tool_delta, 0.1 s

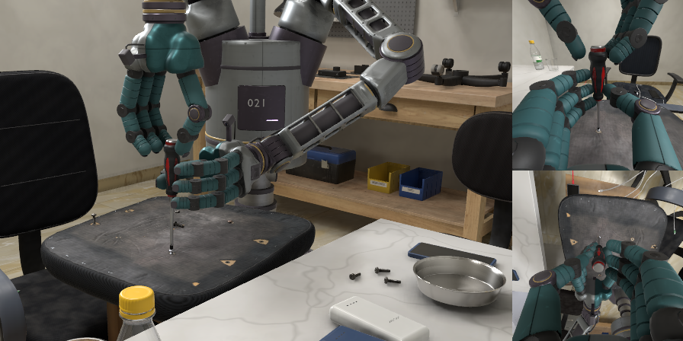R -173 250 1219, 1 100 0, -86 1 51, 38, tips 0 -35 231, 37 31 234, 0 31 234, -37 31 235. L -162 344 1238, -60 1 -80, -80 0 60, 18, tips 0 26 232, 37 -27 234, 0 -21 235, -37 -14 234. Camera 461, 0 25 97, 100 -1 0

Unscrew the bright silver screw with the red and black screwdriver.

R500507500500501553499t500500500i500500500r500499500 L500500500500500500485t500496499i500503499m500504498r500502500
